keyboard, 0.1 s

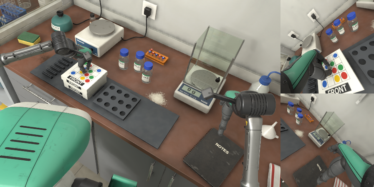R 306 586 429, 1 100 0, 30 0 95, 96, tips 15 -12 123, 21 106 124, 4 106 125, -13 107 122, -28 104 102. L -177 730 755, -1 100 -2, -45 -3 -89, 3, tips 15 -34 125, 16 -58 126, 7 -45 64, -10 -42 57, -22 -42 52. Base. Camera 1724, 6 76 65, 100 -8 0

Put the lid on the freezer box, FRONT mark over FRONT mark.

L> a1 s1 thumb 0 1 0
